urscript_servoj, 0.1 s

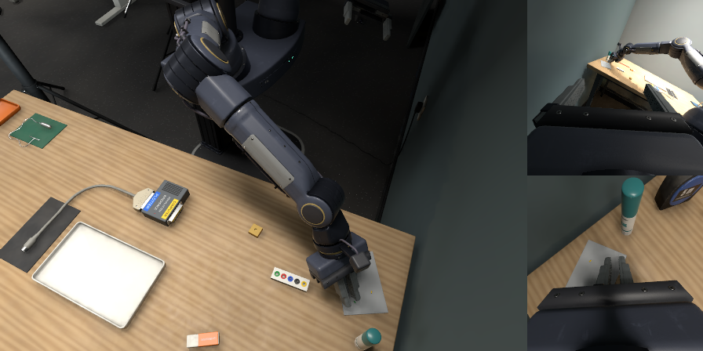R joints 39 58 27 59 112 -30 34, 686 -518 29, 55 -24 -80, -41 -91 0, 13. L joints 21 27 -3 134 86 69 31, 394 98 198, 43 -90 -7, -84 -43 33, 110. Torso joints 470. Camera 650 -744 695, -34 45 -82, 82 58 -2
servoj([0.6883, 1.0182, 0.4653, 1.0261, 1.9585, -0.5250, 0.5873]) # right
rq_move(225) # right
servoj([0.3611, 0.4652, -0.0505, 2.3303, 1.5096, 1.2077, 0.5443]) # left
rq_move(0) # left
set_torso([0.470])

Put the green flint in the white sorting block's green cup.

servoj([0.6553, 1.0532, 0.4480, 0.9760, 1.9459, -0.5338, 0.6190]) # right
